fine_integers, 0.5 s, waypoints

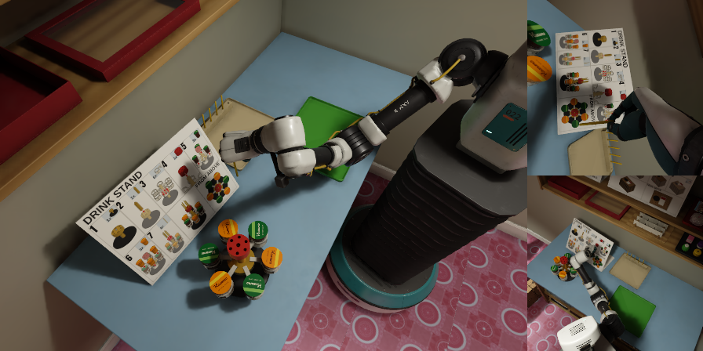R 539 -474 1063, -18 -44 -88, 84 -54 10, 0, tips 15 37 124, 16 54 126, 7 44 66, -10 41 60, -22 40 54. Base. Camera 819 -67 1745, -37 -38 -84, -72 69 0
53909,-47394,106315,24483,13039,-5426,0,1505,3736,12439,1627,5367,12595,654,4411,6643,-997,4086,5971,-2159,4035,5408,0,0,0

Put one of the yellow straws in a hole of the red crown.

65404,-35813,110617,22759,15244,-4884,0,1523,4387,12248,1751,4777,12411,651,4411,6633,-1008,4109,5960,-2058,4053,5427,-8,-11,1
